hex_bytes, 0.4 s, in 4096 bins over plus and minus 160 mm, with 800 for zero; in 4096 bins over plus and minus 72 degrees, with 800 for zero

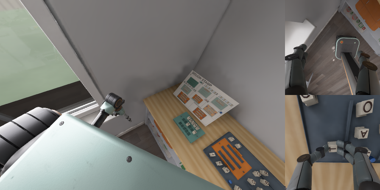R 687 809 -205, 0 100 0, 86 0 51, 17, tips 0 -17 144, 12 17 146, -12 18 146. L -163 689 290, 0 100 0, 92 0 -39, 126, tips 0 75 145, 12 -74 147, -12 -74 147. Base. Camera 844, 0 81 58, 100 0 0

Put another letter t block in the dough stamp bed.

92D7FE5917FB7F9730FBD8007ED8048007F47F9800800800800800800800800800000800800800800800800800800800800800800
